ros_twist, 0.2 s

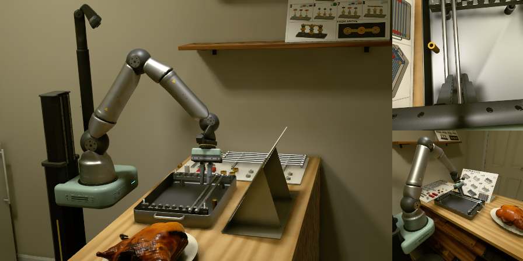R 522 -53 90, 2 -43 -90, -100 -4 -1, 14. Base. Camera 1052 -1711 690, -31 92 -23, 95 31 -4

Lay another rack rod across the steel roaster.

twist: {linear: {x: 0.027, y: 0.130, z: 0.132}, angular: {x: 0.00, y: -0.01, z: 0.37}}
gripper: {position: 0.020}
cmd_vel: {linear: {x: 0.000, y: 0.000}, angular: {z: 0.00}}
